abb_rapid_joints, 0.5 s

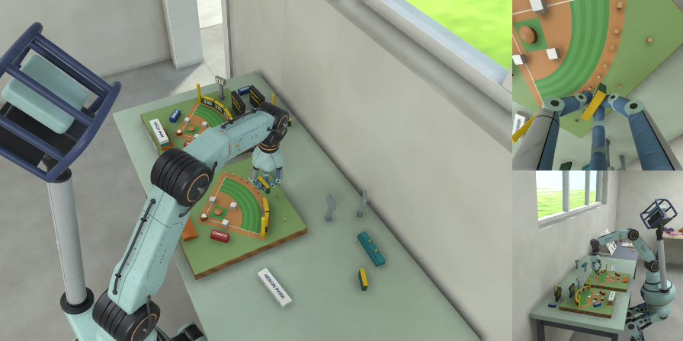R joints -16 19 77 -3 76 21, 497 138 89, -8 -1 -100, 99 -8 -8, 8, tips 0 -17 147, 7 6 145, -7 6 144. Torso joints 109. Base. Camera -77 -582 1154, 41 54 -74, 79 -61 -1
MoveAbsJ [-15.9,19.5,77.1,-2.5,76.1,20.9], vmax, fine, tool0;
g_MoveTo 7.7;
Set_thumb [0.0,-17.2,146.9];
Set_index [6.6,6.2,144.9];
Set_middle [-6.7,6.4,144.2];
Set_torso [108.8];
Set_base [0.0,0.0,0.0];

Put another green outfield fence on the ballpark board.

MoveAbsJ [-16.3,19.1,80.9,-1.5,72.8,28.6], vmax, fine, tool0;
g_MoveTo 0.0;
Set_thumb [0.0,-7.4,142.5];
Set_index [1.3,0.5,141.1];
Set_middle [-2.0,1.5,140.9];
Set_base [0.0,0.1,0.0];
